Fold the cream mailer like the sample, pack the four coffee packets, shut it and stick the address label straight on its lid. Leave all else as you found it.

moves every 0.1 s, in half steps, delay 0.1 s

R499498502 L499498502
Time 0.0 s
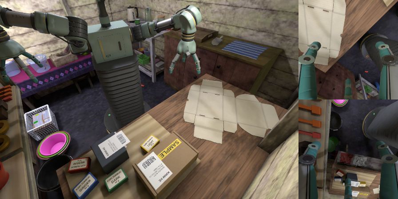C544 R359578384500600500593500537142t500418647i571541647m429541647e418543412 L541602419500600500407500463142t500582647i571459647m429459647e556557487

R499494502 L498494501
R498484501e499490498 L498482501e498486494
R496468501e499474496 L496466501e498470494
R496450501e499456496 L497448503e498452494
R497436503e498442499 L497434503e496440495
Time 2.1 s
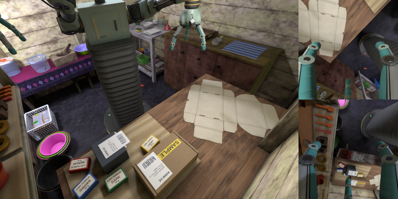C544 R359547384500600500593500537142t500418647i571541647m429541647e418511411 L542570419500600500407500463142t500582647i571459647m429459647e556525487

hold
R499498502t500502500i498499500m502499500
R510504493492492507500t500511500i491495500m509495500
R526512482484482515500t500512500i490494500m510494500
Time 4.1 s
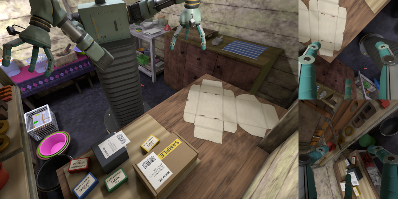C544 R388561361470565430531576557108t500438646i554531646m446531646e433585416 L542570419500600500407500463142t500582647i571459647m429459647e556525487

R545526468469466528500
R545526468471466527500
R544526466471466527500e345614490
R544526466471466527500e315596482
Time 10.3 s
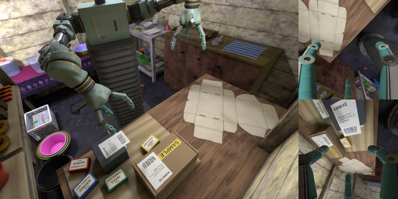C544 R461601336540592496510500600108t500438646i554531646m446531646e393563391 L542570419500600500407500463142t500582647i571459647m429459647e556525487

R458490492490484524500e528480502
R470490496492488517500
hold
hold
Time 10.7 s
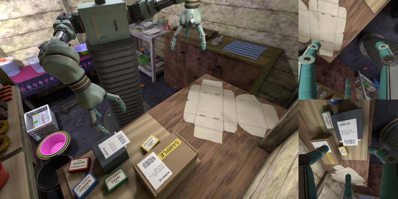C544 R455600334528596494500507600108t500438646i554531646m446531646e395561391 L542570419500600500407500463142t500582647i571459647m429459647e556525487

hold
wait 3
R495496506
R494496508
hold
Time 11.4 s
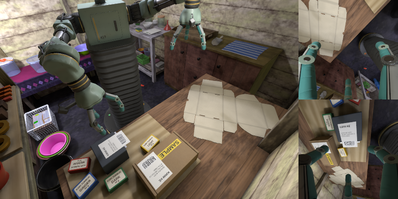C544 R454600333527596493499507600108t500438646i554531646m446531646e395561391 L542570419500600500407500463142t500582647i571459647m429459647e556525487

R494496508
hold
hold
hold
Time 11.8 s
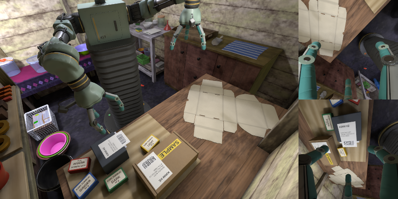C544 R454600334527596493499507600108t500438646i554531646m446531646e394561391 L542570419500600500407500463142t500582647i571459647m429459647e556525487

Rt500499500i501501500m499501500
Rt500489499i510505499m490505499
Rt500473494i524514494m476514494
Rt500462486i533519488m467519488
Rt500466483i531518484m469518484
Rt500479486i521512486m479512486
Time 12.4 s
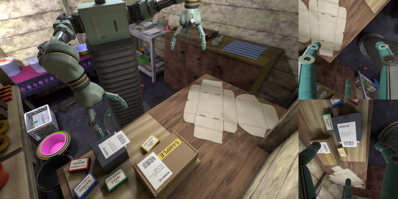C544 R454600334527596493499507600142t500406638i580546640m420546640e394561391 L542570419500600500407500463142t500582647i571459647m429459647e556525487

hold
Rt500492493
hold
B500500501
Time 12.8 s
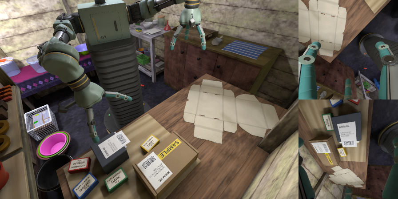C544 R454600334527596493499507600142t500391628i594554630m406554630e394561391 L542570419500600500407500463142t500582647i571459647m429459647e556525487

B501498505
B503495512
B506491521
B508487530
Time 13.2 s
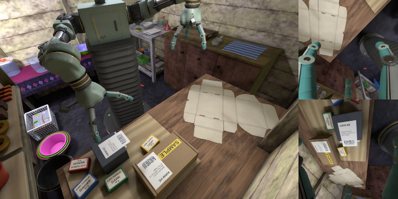C544 R457599334527596494497507600142t500391627i594554630m406554630e396561389 L543570421500600500408500461142t500582647i571459647m429459647e555525489

B510484539
B513481546
B515478553
B517475560
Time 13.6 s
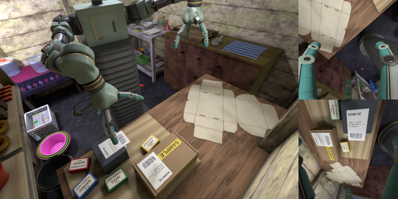C544 R471600332528596497486507599142t500391627i594554630m406554630e406561379 L547570428500600500413500451142t500582647i571459647m429459647e552525498

B518473567
B520471573
B522469578
B524467582
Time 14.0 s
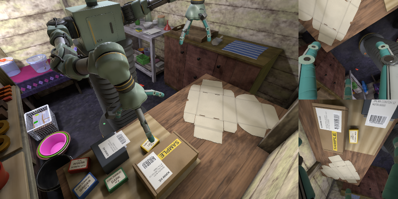C544 R496600333528596502468507594142t500391627i594554630m406554630e425561367 L553570441500600500423500436142t500582647i571459647m429459647e544525512

B525466585
B525465588
B526464590
B526464592
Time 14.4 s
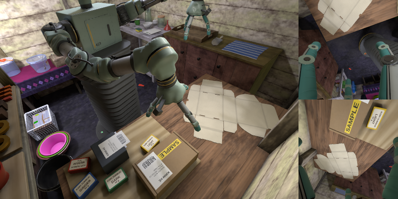C544 R528600341526596509446507584142t500391627i594554630m406554630e450561357 L557570459500600500441500420142t500582647i571459647m429459647e532525527

B526464592
B526464592
B526464590
B525465588
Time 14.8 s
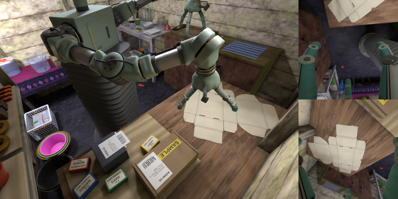C544 R557600358523596515427507568142t500391627i594554630m406554630e479561354 L557570480500600500463500407142t500582647i571459647m429459647e515525538

B524466585
B523467582
B522469578
B520471572
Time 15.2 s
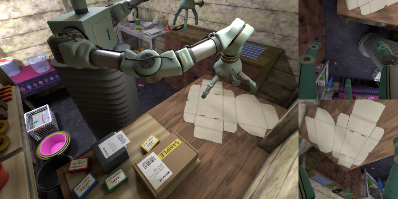C544 R581600379519596520413507549142t500391627i594554630m406554630e504561357 L552570498500600500485500401142t500582647i571459647m429459647e498525545

B519473566
B517476560
B515479553
B512481545
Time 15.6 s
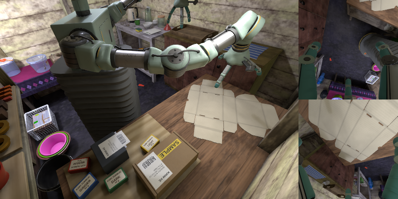C544 R595600399515596523406507533142t500391627i594554630m406554630e523561363 L545570510500600500503500400142t500582647i571459647m429459647e485525548

B510484537
B508488530
B505492521
B503495513
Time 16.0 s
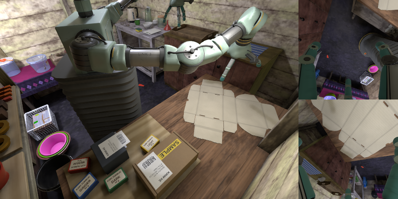C544 R601600411513596524403507524142t500391627i594554630m406554630e532561368 L541570517500600500513500401142t500582647i571459647m429459647e478525548

hold
hold
hold
hold
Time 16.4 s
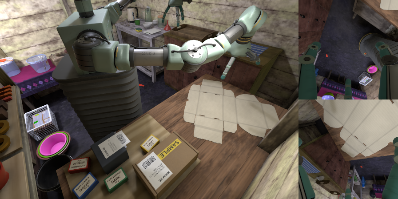C544 R602600413513596524403507522142t500391627i594554630m406554630e532561368 L540570518500600500514500401142t500582647i571459647m429459647e477525548

hold
L499498496
L500500492496500499500
L501504489493502498500
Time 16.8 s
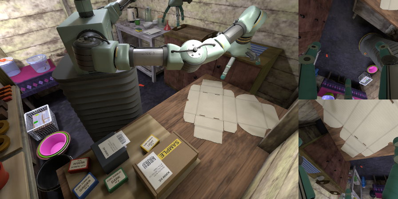C544 R602600413513596525403507522142t500391627i594554630m406554630e532561368 L540570518500600500514500401142t500582647i571459647m429459647e477525548

L502508485488502495500
L503512480484502494500
L505514474479502494500
L505516469472502491500e500534513
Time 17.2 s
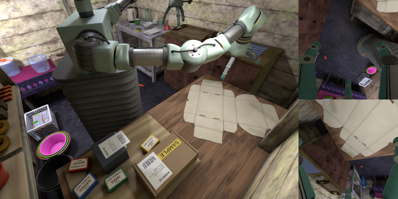C544 R602600413513596525403507522142t500391627i594554630m406554630e532561368 L541572516502600493513493401142t500582647i571459647m429459647e477528549

L508514464468502491500
L509514460463500488500
L510510457461498487500
L510504455456496484500
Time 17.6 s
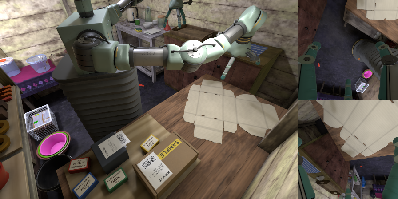C544 R602600413513596525403507522142t500391627i594554630m406554630e532561368 L543574510507597477512476404142t500582647i571459647m429459647e475535552

L512496455451494483500e480556525
L510488457445490483500e474558526
L510478457440488482500e474556524
L511468459436484481500
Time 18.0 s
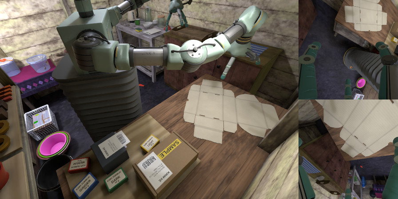C544 R602599413513596525403507522142t500391627i594554630m406554630e532561368 L545574503516587453512451414142t500582647i571459647m429459647e471543557

L511456459434484480500
L508444456432486481500
L504436451430490483500
L500430444430494483500e484550509
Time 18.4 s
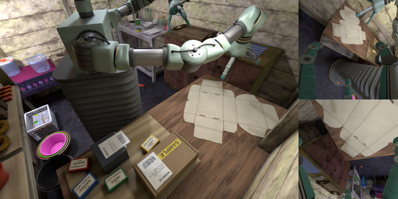C544 R602600413513596524403507522142t500391627i594554630m406554630e532561368 L547567496529563428511423437142t500582647i571459647m429459647e466553560

L499426440431498485500e487542506
L497424440431498485500e492540502
L498424444432498489500e499542498
L501424454431494491500e503544495
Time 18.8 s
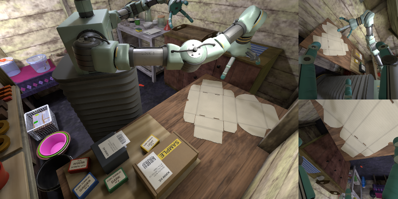C544 R602600413513596525403507522142t500391627i594554630m406554630e532561368 L548555486535530411504405470142t500582647i571459647m429459647e463559561

L507424467432490495500e501544496
L511430480432484502500e497544497
L517436495431480508500e495544497
L524446510432476516500e496546495
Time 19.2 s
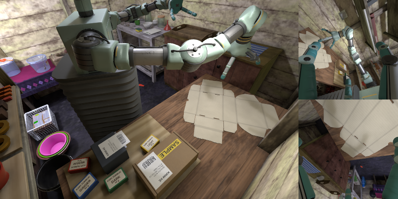C544 R602600413513596525403507522142t500391627i594554630m406554630e532561368 L549543481540495409503400506142t500582647i571459647m429459647e462565561

L532456524434474524500e496544495
L539466532434474532500e500544492
L543478539435476540500e500542492
L546490543435478548500e502538491
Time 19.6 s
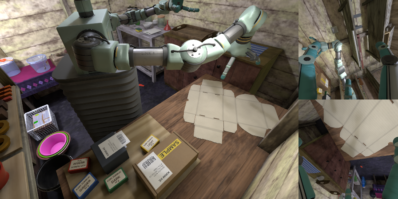C544 R602600413513596525403507522142t500391627i594554630m406554630e532561368 L555535486554470422511410542142t500582647i571459647m429459647e461571561

L547502545435482557500e502536491
L545516545437484561500e502534491
L541530540438488564500
L537546533441492568500
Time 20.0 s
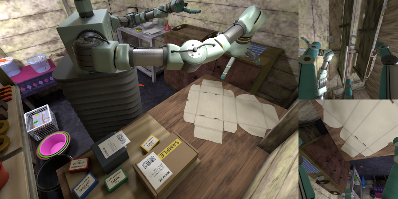C544 R602600413513596525403507522142t500391627i594554630m406554630e532561368 L563536494571464440528436571142t500582647i571459647m429459647e460577560

L530560524444496571500
L523572514448498572500e500526492
L514582506455500572500e498526492
L507596496461502574500e500524492
